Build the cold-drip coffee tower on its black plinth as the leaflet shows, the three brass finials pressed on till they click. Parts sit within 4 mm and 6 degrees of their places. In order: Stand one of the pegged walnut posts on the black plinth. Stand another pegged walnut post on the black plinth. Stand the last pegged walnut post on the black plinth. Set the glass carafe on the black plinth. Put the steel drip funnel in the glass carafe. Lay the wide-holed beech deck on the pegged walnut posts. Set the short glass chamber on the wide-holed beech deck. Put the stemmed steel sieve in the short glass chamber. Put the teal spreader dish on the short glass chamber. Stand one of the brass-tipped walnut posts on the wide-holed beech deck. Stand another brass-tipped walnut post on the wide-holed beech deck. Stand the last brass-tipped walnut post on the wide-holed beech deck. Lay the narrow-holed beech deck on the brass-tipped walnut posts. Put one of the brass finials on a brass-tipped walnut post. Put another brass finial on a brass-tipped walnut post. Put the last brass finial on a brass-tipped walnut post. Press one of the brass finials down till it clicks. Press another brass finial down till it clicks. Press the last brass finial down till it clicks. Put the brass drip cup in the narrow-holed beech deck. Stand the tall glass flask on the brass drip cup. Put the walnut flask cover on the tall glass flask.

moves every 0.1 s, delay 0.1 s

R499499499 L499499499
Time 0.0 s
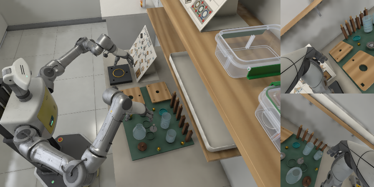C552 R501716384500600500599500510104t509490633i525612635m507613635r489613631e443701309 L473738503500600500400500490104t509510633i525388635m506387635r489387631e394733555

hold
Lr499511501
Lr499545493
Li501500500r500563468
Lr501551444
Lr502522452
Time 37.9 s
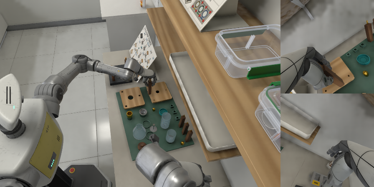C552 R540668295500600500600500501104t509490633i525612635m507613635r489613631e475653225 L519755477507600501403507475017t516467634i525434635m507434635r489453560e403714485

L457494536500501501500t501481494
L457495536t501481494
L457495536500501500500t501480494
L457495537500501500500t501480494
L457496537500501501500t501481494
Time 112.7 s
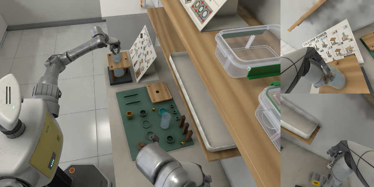C552 R540668295500600500600500501104t509490633i525612635m507613635r489613631e475653225 L458737538502600502419503442001t517461634i518437636m507452567r489453560e365717481

L499490499t500501500i500499500
L499484499
L499479499t500501500i500499500
L499479499i500499500
L499486498t500502500i500497500
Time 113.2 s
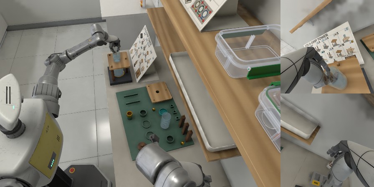C552 R540668295500600500600500501104t509490633i525612635m507613635r489613631e475653225 L458731538502600502419503442004t516463634i518435636m507452567r489453560e365715482

Li499498500m500501505r500502504
Lt500502500r500501505
Lm500501508r500501506
Lt500501500m500500503r500501505
Lt499505501i500493501m499501505r500502504
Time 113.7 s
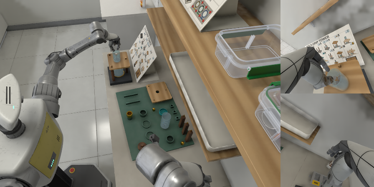C552 R540668295500600500600500501104t509490633i525612635m507613635r489613631e475653225 L458728538502600502419503442007t516466634i517432636m507453573r489454565e366713483

Lt497518502i500479502m499498524r500502503
Lt495533501i506465501m498477548r500501502
Lt494536498i505466498m497442552r500500502
Lt496526497i507478497m501444532r500500502
Lm502460509
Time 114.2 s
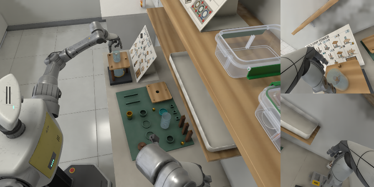C552 R540668294500600500600500501104t509490633i525612635m507613635r489613631e475653225 L458728538502600502419503442068t511497636i521397637m504429626r489457570e366713483

Li503497499m502483500
hold
L500499498t500497501i501500500m500503500
L504502491t501493501i500502500m500508500
L511505482i500505499m500505500
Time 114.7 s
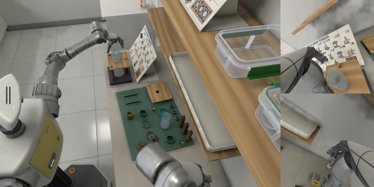C552 R540668294500600500600500501104t509490633i525612635m507613635r489613631e475653225 L458728538502600502419503442103t509509633i525391636m506389635r489457571e366713483

L519510472500501500500i500507499m500505500
L525514466500502500500t500498499m500505500
L528518462499503500500t500497499i500500499
L530519461499503500500t501496500i501500500
L531520462500503500500t500496500i500503500m500502500
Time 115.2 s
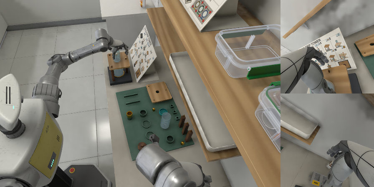C552 R540668294500600500600500501104t509490633i525612635m507613635r489613631e475653225 L469735524501600502418502443086t510501634i525399635m506399635r489457571e369717482

L532520462500504500500t500499500i500501500m501500500
L532521462499504499500
L532521463499504499500m500499500
L532521462499504500500
L532521462500505500500
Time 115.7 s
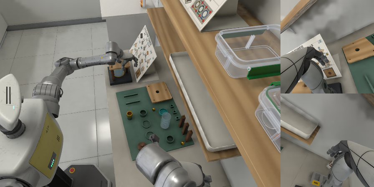C552 R540668295500600500600500501104t509490633i525612635m507613635r489613631e475653225 L486746505501600502414502449083t511498634i526400635m507399635r489457571e379722482

L532521463500505500500
L532521463499504500500
L532521463499504499500
L532521462500504499500
L531521462500504500500
